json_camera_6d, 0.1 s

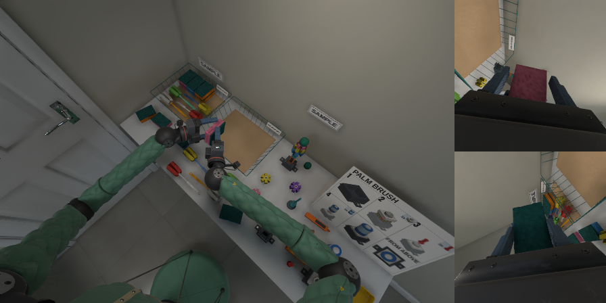R -45 -68 892, -2 -81 59, -13 59 80, 66. L -58 -107 921, 92 -23 32, 12 -59 -80, 82. Base. Camera 1040, -3 -41 -91
{"right": {"position": [-0.045, -0.068, 0.892], "rotation": [0.991, 0.056, 0.118, -0.128, 0.589, 0.798], "gripper": 0.066}, "left": {"position": [-0.058, -0.107, 0.921], "rotation": [-0.374, -0.772, 0.515, 0.124, -0.591, -0.797], "gripper": 0.082}, "base": [0.000, 0.000, 0.000]}

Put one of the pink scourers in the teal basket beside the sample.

{"right": {"position": [-0.044, -0.067, 0.893], "rotation": [0.991, 0.056, 0.118, -0.128, 0.588, 0.798], "gripper": 0.056}, "left": {"position": [-0.079, -0.109, 0.919], "rotation": [-0.374, -0.773, 0.512, 0.124, -0.589, -0.799], "gripper": 0.082}, "base": [0.000, 0.000, 0.000]}
